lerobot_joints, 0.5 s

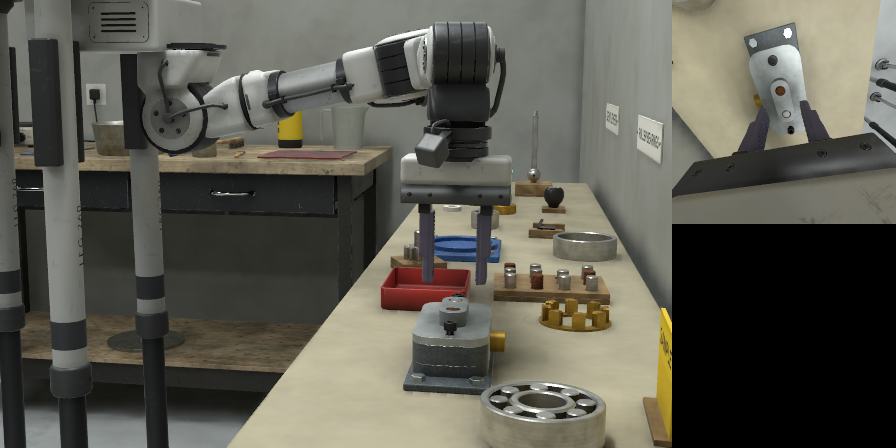R joints 2 102 92 80 77 90 8, 675 -401 960, 0 0 -100, -100 0 0, 44. Torso joints 619. Base. Camera 738 -1409 1167, -18 97 -16, 98 19 0
{"j1.pos": 2.2, "j2.pos": 102.4, "j3.pos": 92.2, "j4.pos": 79.9, "j5.pos": 77.2, "j6.pos": 89.9, "j7.pos": 8.1, "grip.pos": 40, "t1.pos": 619.0, "forward.pos": 0.0, "left.pos": 0.0, "turn_left.pos": 0.0}

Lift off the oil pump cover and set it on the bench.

{"j1.pos": 2.1, "j2.pos": 100.9, "j3.pos": 93.5, "j4.pos": 80.4, "j5.pos": 78.5, "j6.pos": 88.3, "j7.pos": 8.0, "grip.pos": 40, "t1.pos": 619.0, "forward.pos": 0.0, "left.pos": 0.0, "turn_left.pos": 0.0}
